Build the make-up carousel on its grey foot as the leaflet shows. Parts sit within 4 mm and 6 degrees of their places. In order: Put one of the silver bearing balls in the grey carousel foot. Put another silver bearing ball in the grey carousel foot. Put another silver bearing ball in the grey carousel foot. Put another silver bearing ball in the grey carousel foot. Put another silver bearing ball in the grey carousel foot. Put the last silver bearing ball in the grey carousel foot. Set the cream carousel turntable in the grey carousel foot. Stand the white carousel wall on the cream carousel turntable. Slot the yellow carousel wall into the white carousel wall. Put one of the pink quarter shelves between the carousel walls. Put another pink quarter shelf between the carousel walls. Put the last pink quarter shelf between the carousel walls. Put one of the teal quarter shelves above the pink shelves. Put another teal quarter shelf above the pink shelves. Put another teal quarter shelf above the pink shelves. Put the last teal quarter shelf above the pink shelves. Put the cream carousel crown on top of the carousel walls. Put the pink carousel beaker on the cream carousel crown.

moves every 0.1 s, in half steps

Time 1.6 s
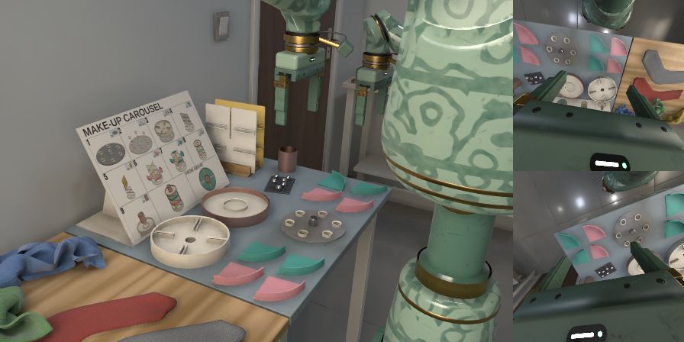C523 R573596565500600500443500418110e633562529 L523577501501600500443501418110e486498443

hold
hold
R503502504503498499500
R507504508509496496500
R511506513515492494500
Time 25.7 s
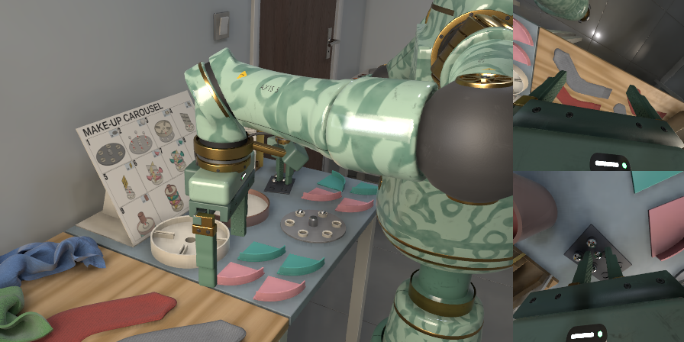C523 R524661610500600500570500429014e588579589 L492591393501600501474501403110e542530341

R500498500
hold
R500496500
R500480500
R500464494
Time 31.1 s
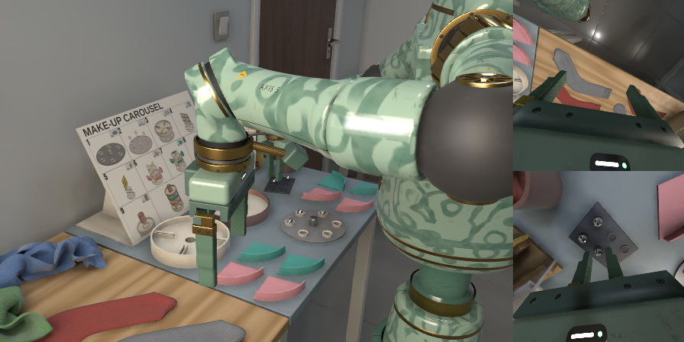C523 R517659608500600500570500429025e582579587 L492591393501600501474501403110e542530341

R500514500
hold
hold
R500498500500500500475
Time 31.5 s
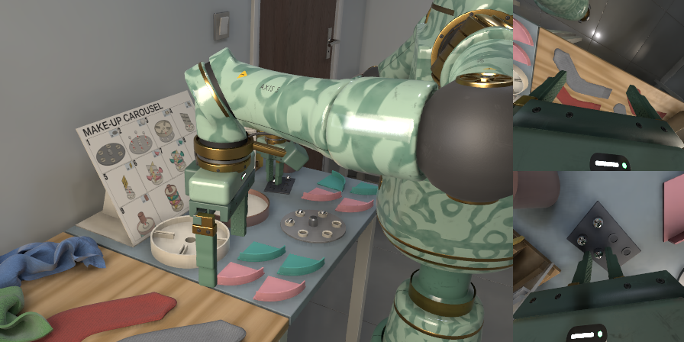C523 R517660608499600500570500429025e581580586 L492591393501600501474501403110e542530341

hold
hold
hold
R502496499
R500480500
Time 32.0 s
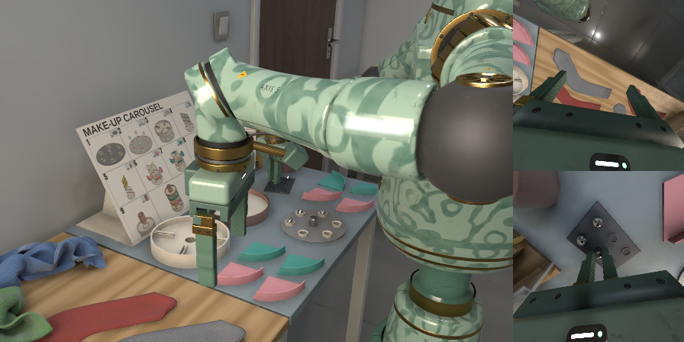C523 R517660608499600500570500429014e581580586 L492591393501600501474501403110e542530341

R502464496
R509466471
R521478439
R527490413500500500500
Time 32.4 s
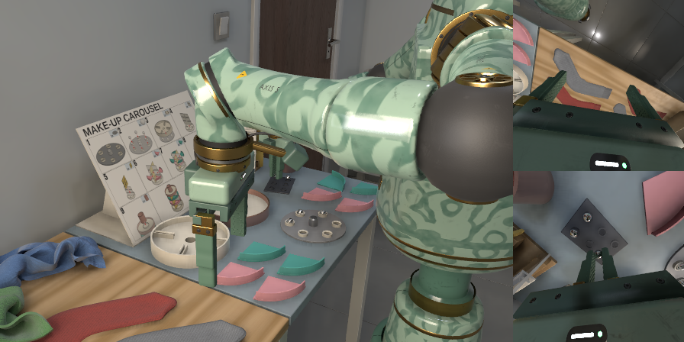C523 R519654602499600500570501429014e587578590 L492591393501600501474501403110e542530341

R533498397
R537502393
R544502392
R552502399500500500500
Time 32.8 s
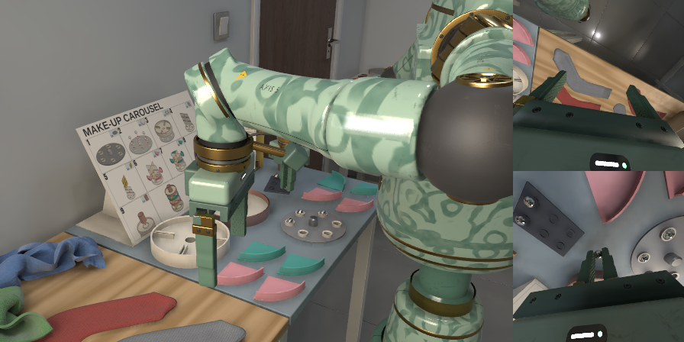C523 R526654579499600500570501429014e595580590 L492591393501600501474501403110e542530341

R562502404
R569502408
R573502413e540512491
R578502419
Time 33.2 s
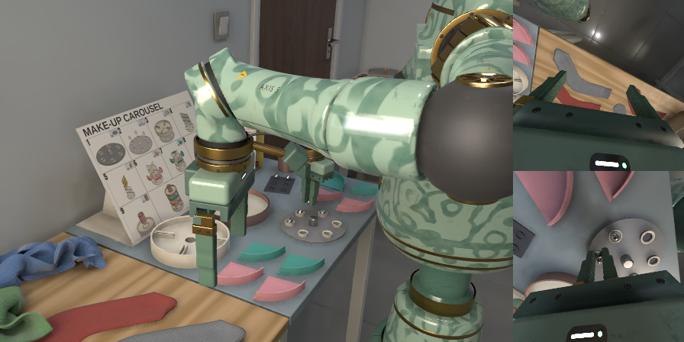C523 R541655559499600500570501429014e604581589 L492591393501600501474501403110e542530341

R577502425
R562502440500500500500
R545502458
R524502476
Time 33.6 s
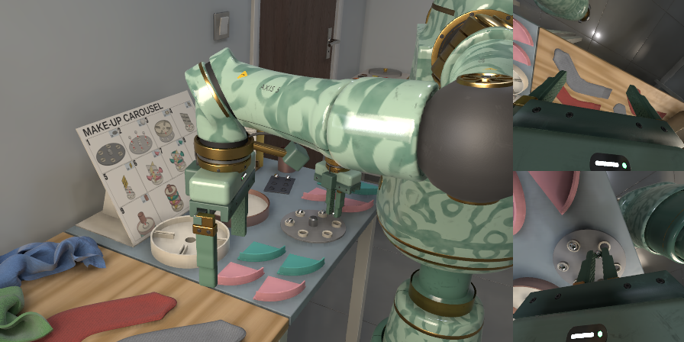C523 R554655546499600500570501429014e611583588 L492591393501600501474501403110e542530341

R509500492
hold
hold
R500510500
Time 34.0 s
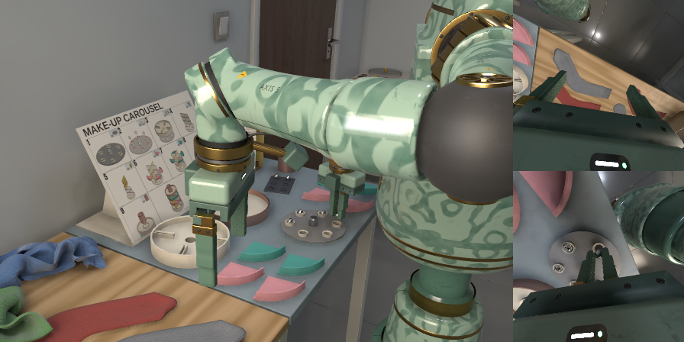C523 R555655545500600500570500429014e611583587 L492591393501600501474501403110e542530341

R500520500
R500522500
R501518502
hold
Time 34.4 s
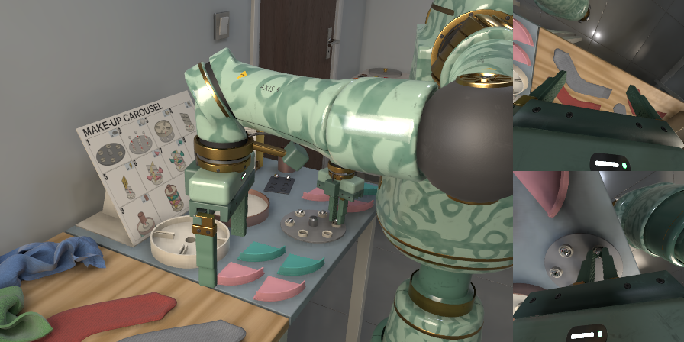C523 R555660545500600500570500429014e611585586 L492591393501600501474501403110e542530341

R500502500500500500511
hold
hold
hold
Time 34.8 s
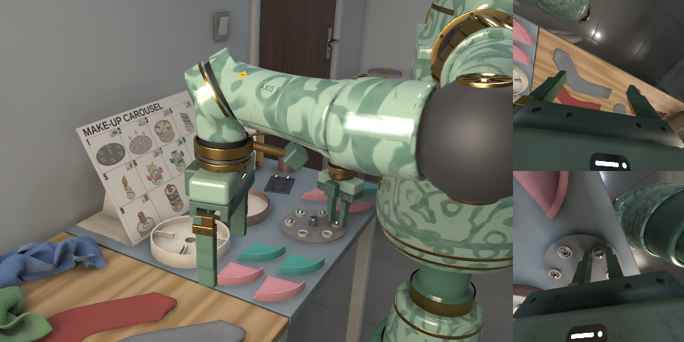C523 R555660545500600500570500429025e611585586 L492591393501600501474501403110e542530341

R500480500
R498462504
R488466532500502500500
R477480562
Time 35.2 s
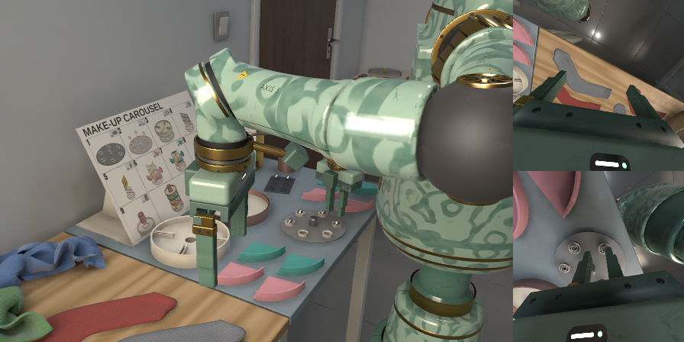C523 R554654549500600500570500428025e611582589 L492591393501600501474501403110e542530341

R467492587500504500500
R459498599500508500500
R459498605500508500500
R459498605500508500500
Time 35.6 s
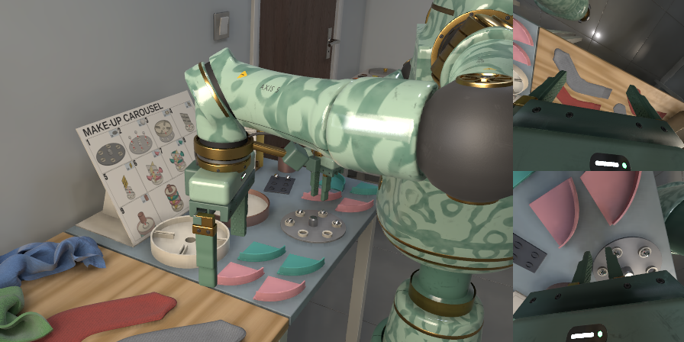C523 R545653571500600500566500425025e609575594 L492591393501600501474501403110e542530341

R459500605500508500500
R459500605500508500500
R459498605500508500500
R459498605500508500500
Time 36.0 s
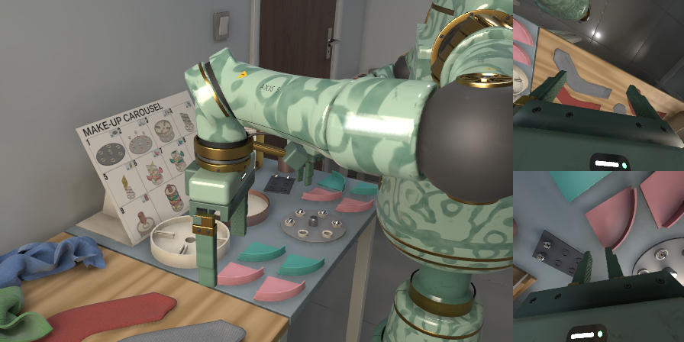C523 R536653594500600500561500421025e604572596 L492591393501600501474501403110e542530341

R459500602500506500500
R461500598500506500500
R468500579500506500500
R476500558
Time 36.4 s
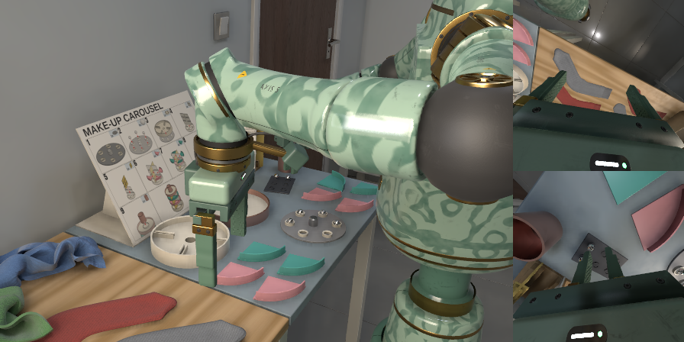C523 R528653613500600498557499418025e595574595 L492591393501600501474501403110e542530341

R489500530503502500500
R498498510
hold
hold
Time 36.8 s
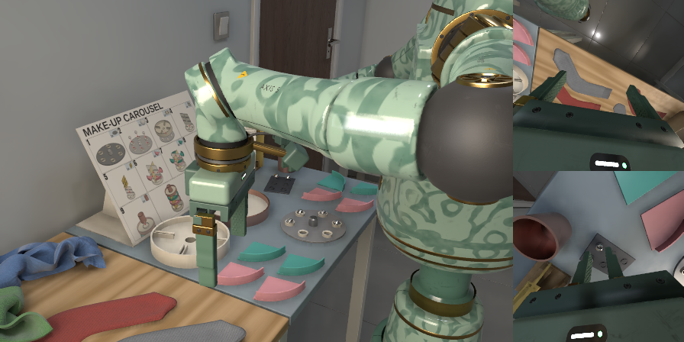C523 R527653616500600500557500418025e592574594 L492591393501600501474501403110e542530341

R500520497
R500538494
R500538494
R500528497503502500500
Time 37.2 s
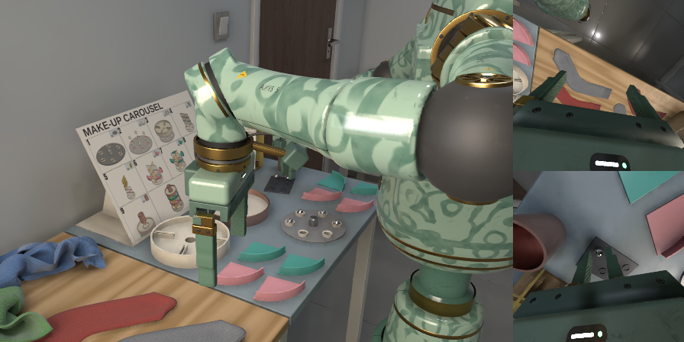C523 R527659615500600500557500418025e590577592 L492591393501600501474501403110e542530341

R500514497
R502504499500500500475
hold
hold
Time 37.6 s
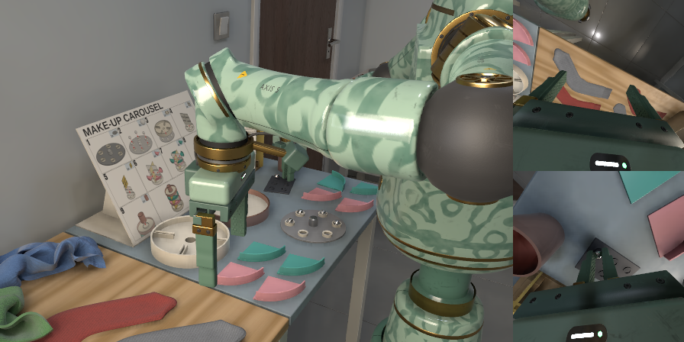C523 R527661615500600500557500418014e590578591 L492591393501600501474501403110e542530341

hold
R500496500
R500480500
R498464494
R494464466
